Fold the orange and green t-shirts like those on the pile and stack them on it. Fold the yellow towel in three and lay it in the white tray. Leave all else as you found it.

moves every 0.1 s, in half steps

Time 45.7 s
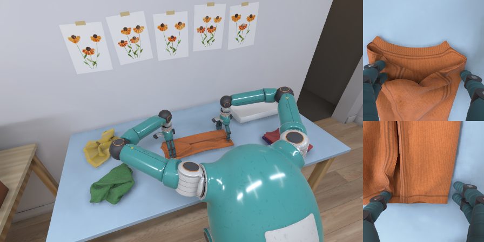C537 R557706485500600500469500595108t500434644i512560647m488559647e630634474 L471706456500600500469500595126t500573644i512428646m488428646e428644395

L500502500t500492503i500504502m500505502
R500502500t500501501 Lt500486503i500510503m500511503
Rt500502501 Lt500481503i500516504m500517503
Rt500503501 Lt500477502i500521504m500521503
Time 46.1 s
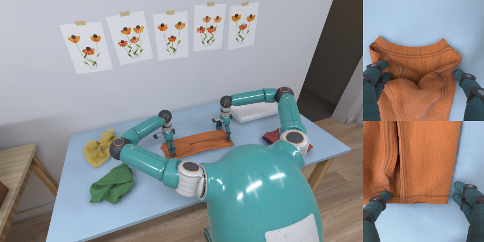C537 R557706485500600500469500595108t500434645i512560647m488559647e630634474 L471706456501600499469501595107t500559647i512434648m488435648e428644396

Rt500503501 Lt500484501i500516503m500516502
Rt500504501 L498506502t500495500i500509501m500508501
Lt500505499i500503500m500502500
Rt500505501 Lt500508498i500501499m500500499
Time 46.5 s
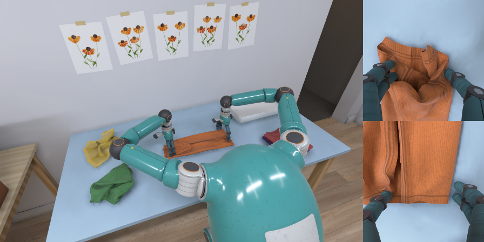C537 R557706485500600499469501595107t500435645i512560647m488559647e630634474 L471705456501600499469501595086t500547648i512442649m488445649e428644396

hold
Rt500505501 Li500503499m500501499
Rt500505501 Lt500501499
Rt500505501 Lt500501499
Rt500505501 Li500502500
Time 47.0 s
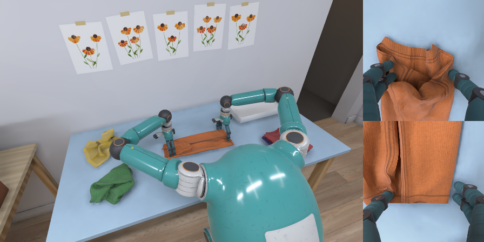C537 R557706485500600499469501595105t500438645i512560647m488559647e630634474 L471706456501600499469501595093t500553646i512442647m488444647e428644396

R498500502 L498502502t500502500m500501500
R498490502t500505501 L498490502t500502500
R500476500i500498500m500499500 L498476500502502502500i500501500m500500499
R500464498502496502500t500505501i500497500m500497500 L500464500502506502500t500504500i500499500m500498500
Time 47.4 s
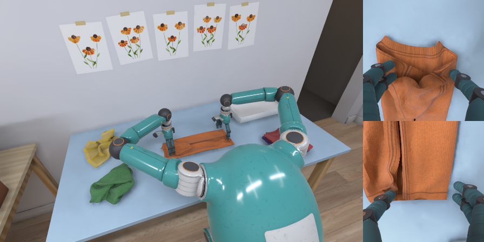C537 R557703485500600500469500595099t500442646i512559647m488559647e630633474 L471702456500600500470500595094t500555646i512443647m488445647e428643395

R497458497500488500500t500501499i500498499m500498499 L498458500502512500500m500497500
R491462490500478500500t500501499i500496499m500497499 L494464501502522500500t500505500m500497500
R483470479500472500500t500501500i500497500m500498500 L489472505500528502500t500498500i500503500m500504500
R474472469500470500500t500515501i500488501m500488501 L485474506500532500500m500504500
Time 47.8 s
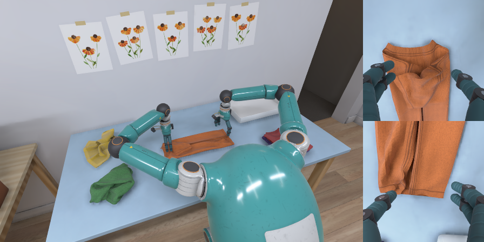C537 R555695482500600500453500588093t500445646i512555647m488555647e629630473 L469695457500600500487500599096t500557646i512443647m488444647e428640395

R469472464500470500500t500505500i500494500m500495500 L481474506500532500500t500495500i500507500m500504500
R466474459500470500500t500500499i500496500m500496500 L477476505500530502500i500504500m500504500
R461476456500468500500t500500499i500496499m500496499e466484502 L477476507502530500500t500494500i500507500m500508500
R461478456500468500500t500506500i500495500m500496500e461482501 L477478507502532500500t500492500i500510500m500510500
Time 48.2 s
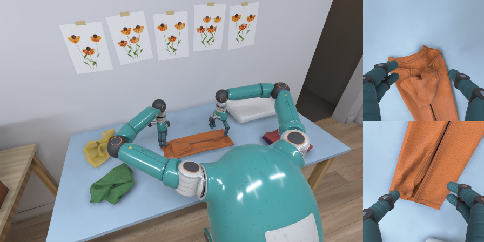C537 R547689473500600500433500574079t500451646i512547646m488548646e623627474 L464689458501600501511499599084t500551646i512450647m488451647e427639393

R462480457500470500500t500508500i500495500m500495500 L477482507500532502500t500492500i500510500m500510500
R468486466500470500500t500502500i500495500m500495500 L481488508500532502500t500493500i500504500m500505500
R474492475500468500500t500501500i500495500m500495500 L487492507500532500500t500494500i500505500m500505500
R477494479500468500500t500501500m500495500 L489494505500532500500t500503500i500503500m500503500
